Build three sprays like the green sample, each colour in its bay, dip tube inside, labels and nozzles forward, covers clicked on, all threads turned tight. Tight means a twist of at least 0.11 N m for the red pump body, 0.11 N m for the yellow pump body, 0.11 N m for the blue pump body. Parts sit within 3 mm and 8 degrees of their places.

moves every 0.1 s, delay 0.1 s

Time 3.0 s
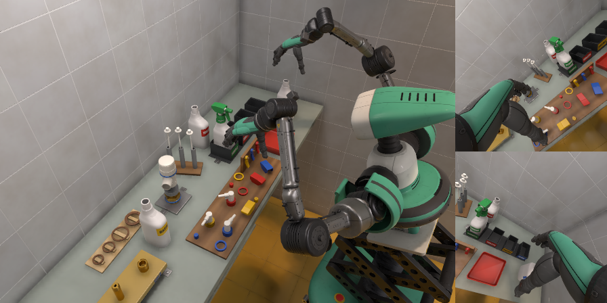C542 R555665545500600500420500560096t515488623i521606624m504606625r487607622l472604602e642665553 L514677447500600499580500440096t515512623i521394624m504394625r487393622l472396602e546691376

hold
R501498499 L501498500
R502494499e500496499 L501494499e499497501
R502488498e501491499 L502489498e499493502
R502484498501500501500e502486498 L502484498500500501500e500488501
R502482499e503483497 L502482499e502484500
R501479500e502480495 L501479499e502481500
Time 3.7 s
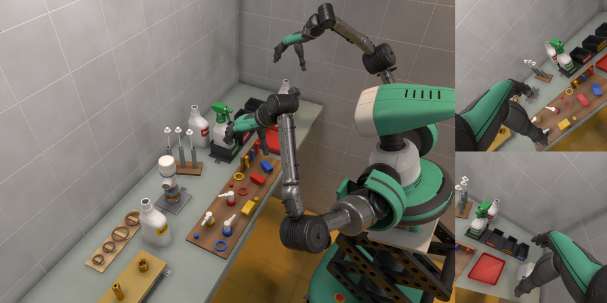C542 R556660544499600500420499560096t515488623i521606624m504606625r487607622l472604602e642661552 L514673447499600500580500440096t515512623i521394624m504394625r487393622l472396602e546688376

R501475500e502476493 L501475500e502477501
R501473499e502475492 L501472499e502476502
R501474499e502476493 L501474499e503477501
R500476500e503476493 L500477500500500501500e504477499
R500479501e504477494 L500479500e504478498
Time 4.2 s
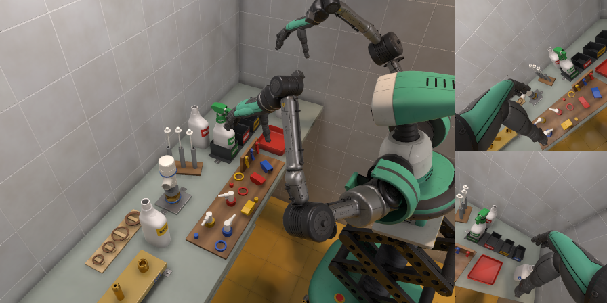C542 R557647544499600500420499560096t515488623i521606624m504606625r487607622l472604602e643649548 L515659446499600500580501440096t515512623i521394624m504394625r487393622l472396602e547676377

R500481500e504479496 L500481500e504479498
R500479500e503478495 L500479500e504477499
R500477500e503476494 L500477501e504476500
R500477500e503476493 L500477500e504476500
R500479500e503477494 L500479500e504478499
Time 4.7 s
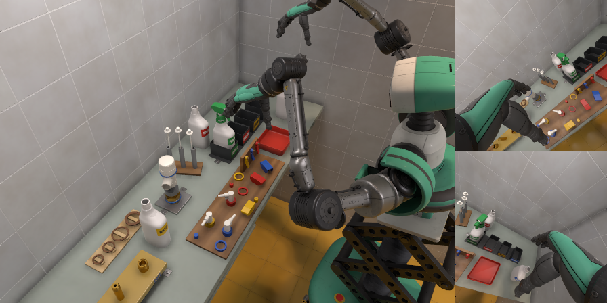C542 R557636544499600500420499560096t515488623i521606624m504606625r487607622l472604602e645636545 L515649446499600500580501439096t515512623i521394624m504394625r487393622l472396602e549664377

R499480500e503478494 L500479500e503478500
R499480501e503478495 L500479500e503478500
R500479501e502478495 L500479500e503477500
R500477500e502477494 L500478500e503477501
R500477500e501477493 L500477500e503477502
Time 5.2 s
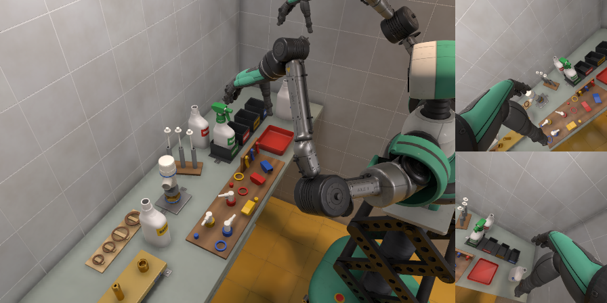C542 R556625544499600500420499560096t515488623i521606624m504606625r487607622l472604602e646624542 L515638447499600500580501440096t515512623i521394624m504394625r487393622l472396602e551652377

R500479500e502478494 L500478500e503478501
R500480501e501479495 L499479500e502479502
R499479501e501479494 L499479501e502479502
R499479500e501479495 L500480501e502480502
R500479500e500479495 L500479500e502479502
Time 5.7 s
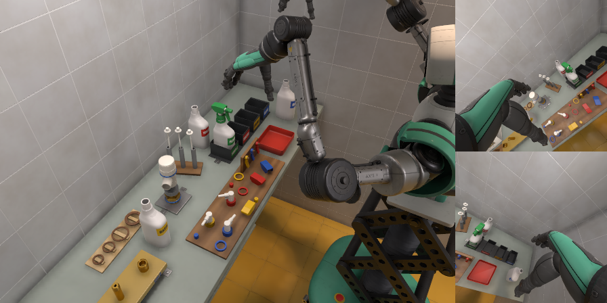C542 R556612544499600500420499560096t515488623i521606624m504606625r487607622l472604602e647612538 L514625447499600500580501439096t515512623i521394624m504394625r487393622l472396602e552640378

R500478500e501478495 L500478500e502479502
R500480500e501479495 L500480500e502479502
R499482500e500481496 L500481500e501481502
R499482501e500481496 L499481500e500482503
R499480501e500480496 L499481501500500499500e500481503
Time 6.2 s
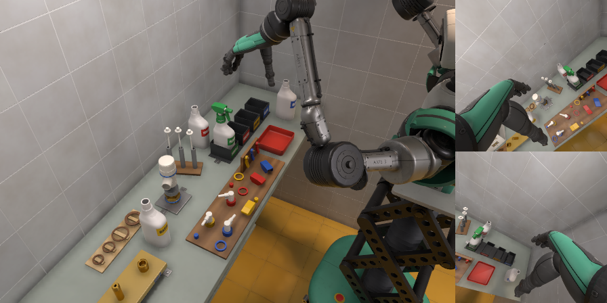C542 R556602544499600500420499560096t515488623i521606624m504606625r487607622l472604602e647601535 L514614447499600500580501439096t515512623i521394624m504394625r487393622l472396602e553630379

R500481500e500480497 L500481501e500481503
R500481500499500500500e500480497 L500481500e500482503
R500482501e500480498 L500481500e500483503
R500484501e501481500 L500484501e500484502
R500488500e502484502 L500487501e500487501
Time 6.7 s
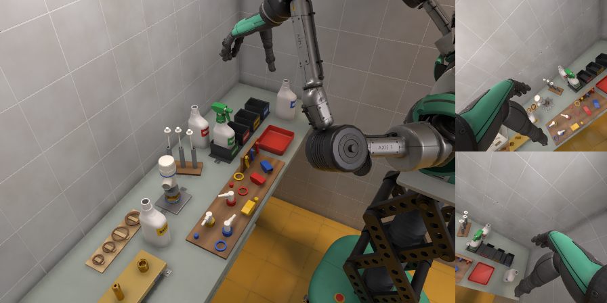C542 R556592545499600499420500560096t515488623i521606624m504606625r487607622l472604602e647590534 L514604447500600500580500439096t515512623i521394624m504394625r487393622l472396602e553620380

R500492500e501489502 L500492500499500500500e499493503
R500496501e499494501 L500496500e498498504
Re498499500 Le498501504
R500499500
hold
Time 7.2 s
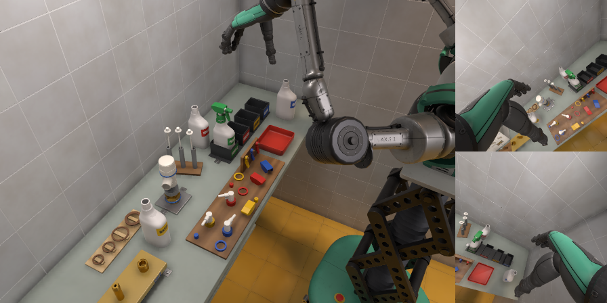C542 R555589545499600499420500560096t515488623i521606624m504606625r487607622l472604602e647586535 L514601447500600499580499440096t515512623i521394624m504394625r487393622l472396602e553617381

hold
hold
B501501501
B505504505
R499499500 L499499500 B511509511
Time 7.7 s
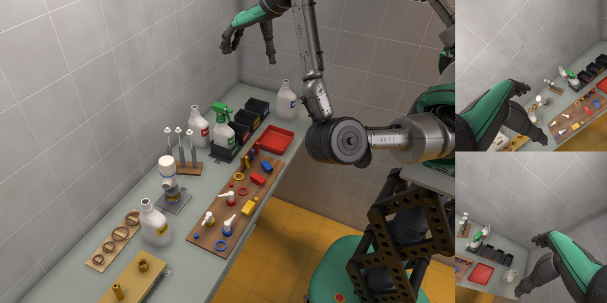C542 R555588545499600499420500560096t515488623i521606624m504606625r487607622l472604602e647586534 L514601447500600499580499440096t515512623i521394624m504394625r487393622l472396602e553617382

R496500500500500499500 B517514517
B522518521
R494501498 B527521525
B531525529
B533528533
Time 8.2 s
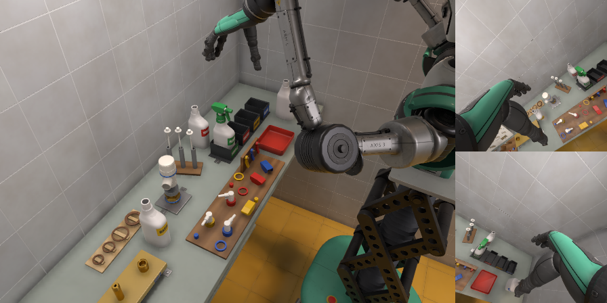C542 R537588537500600499416500554096t515488623i521606624m504606625r487607622l472604602e629586532 L502601437500600499583500445096t515512623i521394624m504394625r487393622l472396602e545617374

B535530536
B537531537
B539532538
B539533538
B538532538
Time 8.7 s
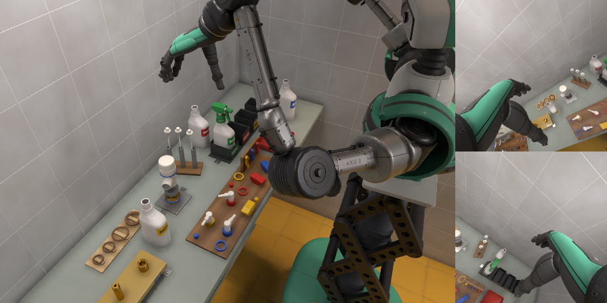C542 R501588518500600499410500543096t515488623i521606624m504606625r487607622l472604602e593586526 L479601415500600499590500456096t515512623i521394624m504394625r487393622l472396602e530617358

B537531537
B535529535
B532527531
B528523527
B524520524
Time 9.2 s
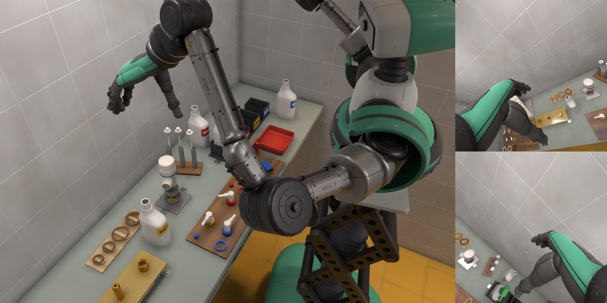C542 R470589497500600499405501532096t515488623i521606624m504606625r487607622l472604602e558586514 L461601391501600499595499467096t515512623i521394624m504394625r487393622l472396602e518617340

B520516520
B515511514
B509506508
hold
hold
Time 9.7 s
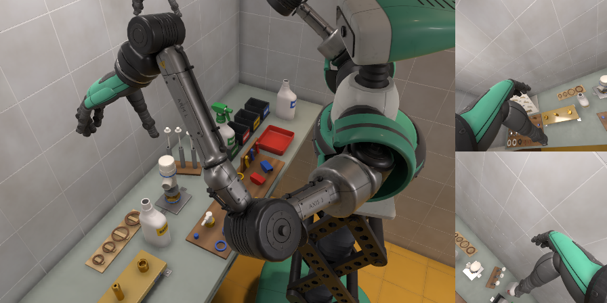C542 R452589481501600500403501524096t515488623i521606624m504606625r487607622l472604602e541586507 L451601375501600500597499475096t515512623i521394624m504394625r487393622l472396602e513617330

hold
hold
hold
hold
hold
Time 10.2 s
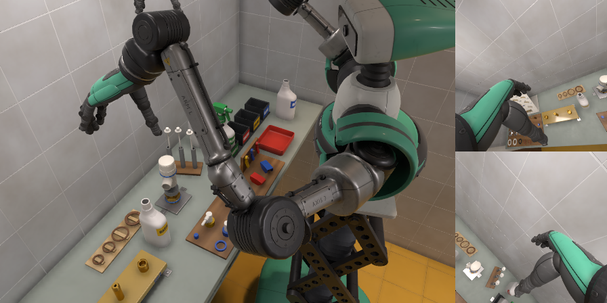C542 R453588482500600499403500524096t515488623i521606624m504606625r487607622l472604602e541586507 L452600376500600499597500475096t515512623i521394624m504394625r487393622l472396602e513617330

hold
hold
hold
hold
hold
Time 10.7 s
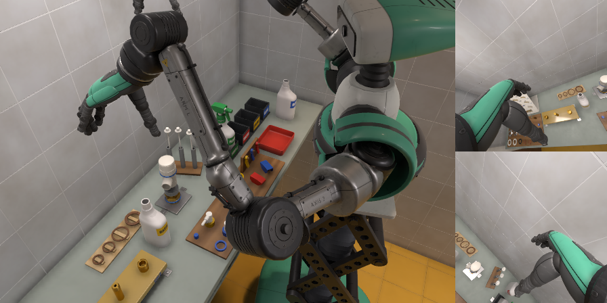C542 R453588482500600499403500524096t515488623i521606624m504606625r487607622l472604602e541586507 L452601376500600499597500475096t515512623i521394624m504394625r487393622l472396602e513617330

Ri501500500r500489501l500498501
Ri502500500m501500500r500458494l502476507
Ri502500500m502500500r502437467l506446496
Rm502500500r503450448l507439468
Rl505462455
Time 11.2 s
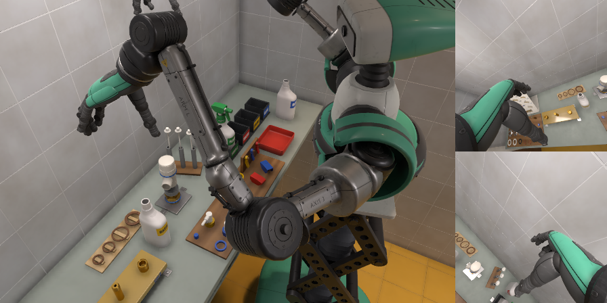C542 R453588482500600499403500524096t515488623i523605624m505606625r488562613l474576609e541586507 L451601376500600499597499475096t515512623i521394624m504394625r487393622l472396602e513617330

Rl501489465
Rl500500486
Ri501498501r500501495l500501494
R506505506500501500500t500506501i500491501m500494500 L501505497500505500500
R515514515500503500500t500511501i500486501m500488500r500500497 L501514493500512500500
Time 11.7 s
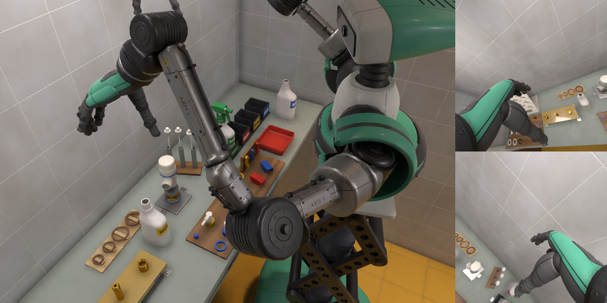C542 R453588482500600499403500524096t515488623i523605624m506606625r490540569l478538562e541586507 L452601376500600499597499475096t515512623i521394624m504394625r487393622l472396602e513617330

R524522524500505500500t500511501i500488500m500488500 L502523488500519500500
R531527529500506500500t500512500i500490500m500488500 L502529486500524500500
R534529532500506499500t500513500i500489500m500488500 L503531484500526500500
R534529532500506499500t500512500i500489500m500488500 L502532483500526499500
R534530532500507499500t500513500i500489500m500488500 L502532482501527499500
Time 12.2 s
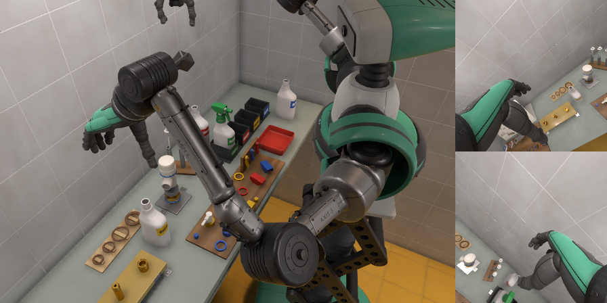C542 R463598492499600500405499532072t515503624i523588626m506591625r490540566l478539560e551592529 L452611371500600499585500447096t515512623i521394624m504394625r487393622l472396602e519625322

R534530532500507499500t500506500i500498500m500497500r500500499l500500499 L501533482501527500500
R534529533500507499500t501521497i499491499m500491498r500500497l501501498 L501532482500527500500
R534529533500506499500t500501500i500498500m500496500r500501500l501500500 L502532482500527500500
R533530533500506499500t500506499i500495499m500495499 L502531482500526500500
R533529532500507499500t499493501i501502500m500501501r500500501l500500501 L502530483500525500500
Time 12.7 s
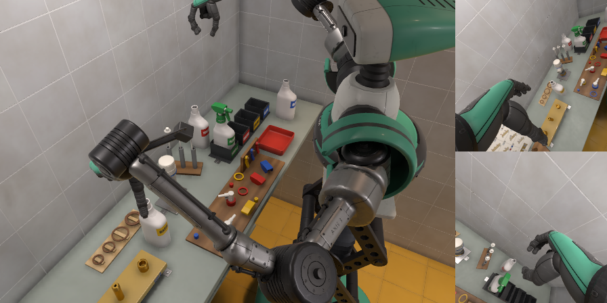C542 R483615511499600500410499544034t516525623i523573625m506575624r490540565l479539559e569603547 L453630360500600500545500411096t515512623i521394624m504394625r487393622l472396602e526631317

R533529532500507499500 L501526487500522500500
R534529532500506499500t500496501 L500522491500518500500
R534529532500506500500 L500514496499512500500
R533529532500507500500 L501506499
R533530532500507499500
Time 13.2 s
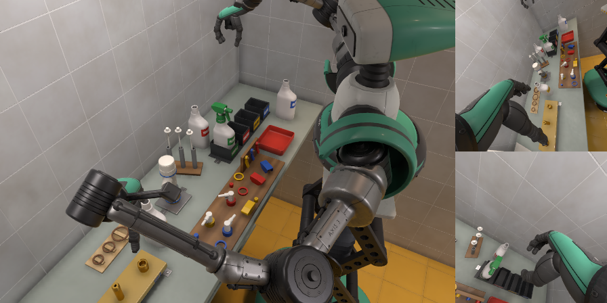C542 R500630526499600500415499553042t515518624i524575625m506576625r490540566l479539560e591617555 L453643354500600501512501401096t515512623i521394624m504394625r487393622l472396602e525634318

R534530532500506499500
R533530532501506500500
R533529532501507500500
R533530531500507499500e542525487
R533530531500507499500e541525485
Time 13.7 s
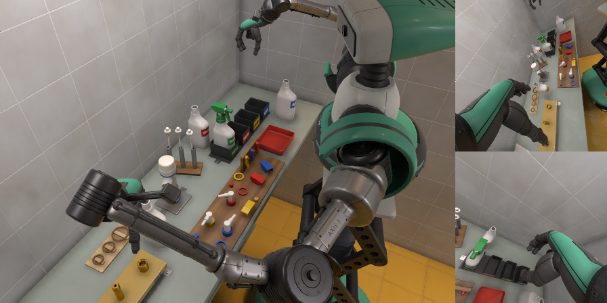C542 R517646544499600501423499563042t515518625i524575625m506576625r490540566l479539560e615630554 L453644354500600501510501400096t515512623i521394624m504394625r487393622l472396602e525634318

R532530531500506500500
R533532532500507500500
R532531531500507500500
R532531531500507500500e531514476
R532532531501506500500
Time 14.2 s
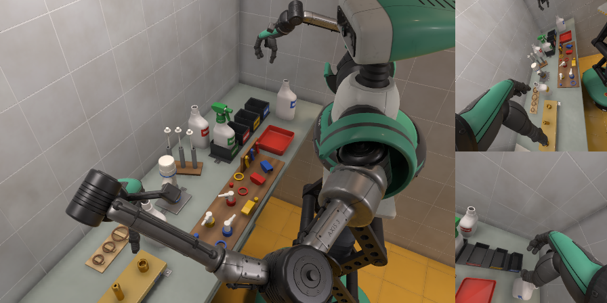C542 R537664562499600500432499573042t515518625i524575625m506576625r490540566l479539560e636640543 L453643354500600500510500400096t515512623i521394624m504394625r487393622l472396602e524634318

R531533530501506500500
R531534530500507500500e523507477
R530534529500507500500e517508480
R529536528501507500500e514507482
R527537526501506500500e511505485
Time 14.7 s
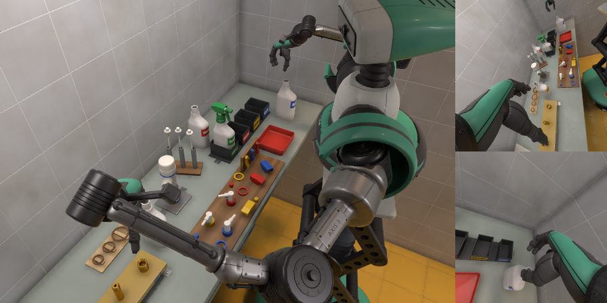C542 R554682578499600501441499581042t515518625i524575625m506576625r490540566l479539560e649645531 L453643354500600500510500400096t515512623i521394624m504394625r487393622l472396602e525634318

R521534520500506500500e507504490
R513529513500505500500e504498496
R507520507e502494500
hold
R500502500
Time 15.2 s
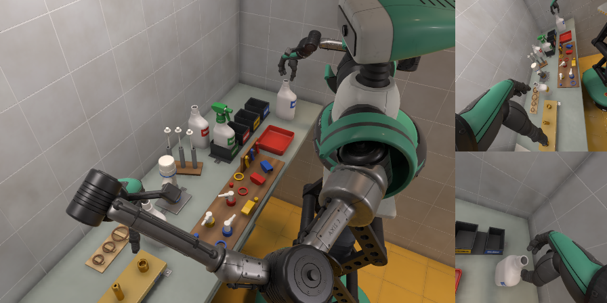C542 R563697587500600501449499586042t515518625i524575625m506576625r490540566l479539560e652645527 L453643354500600500510500400096t515512623i521394624m504394625r487393622l472396602e525634318

hold
hold
hold
R499510502500501500500
R498520504501501500500t500504500i500498500m500497500
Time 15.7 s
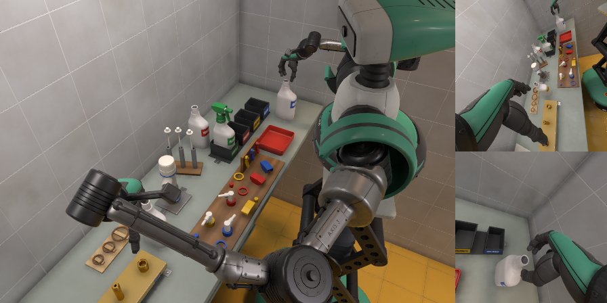C542 R563699587500600501449499586042t515518625i524575625m506576625r490540566l479539560e652645527 L453643354500600500510500400096t515512623i521394624m504394625r487393622l472396602e524634318

R498520504t500506500i500496500m500495500e496505503
R499513502t500506500i500496500m500495500
R499506501t500505500i500496500m500495500
Rt500505500i500496500m500495500
Rt500505500i500496500m500495500
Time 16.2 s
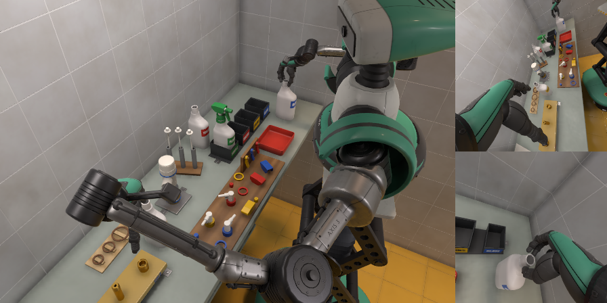C542 R562706589500600502450498586029t515525625i524570625m506569625r490540566l479539560e651647528 L453643354500600500510500400096t515512623i521394624m504394625r487393622l472396602e524634318

Rt500505500i500496500m500495500
Rt500505500i500496500m500495500
Rt500500499i500496500m500495500
Rt500504499i500499500m500498499
Rt501511497i499497499m500497498r500500498l500500498
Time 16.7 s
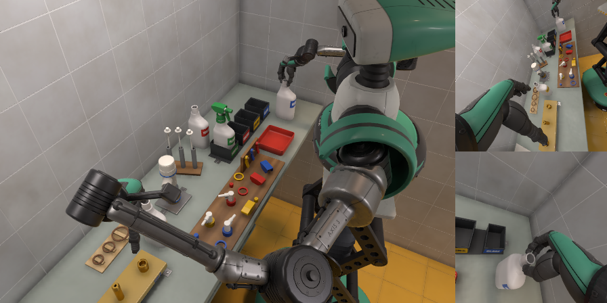C542 R562706589500600502450498586021t515528625i524565625m506563626r490540566l479539560e651647528 L453643354500600500510500400096t515512623i521394624m504394625r487393622l472396602e524634318

R500498500t501518495i499495498m500495497r500500497
R500489500t501519494i499493498m500493497l501500497
R500478500t501517495i499491498m500492497r500500497
R497467500t502516495r500500497l501501498e501498500
R492459500500500501500l500500498e497498504
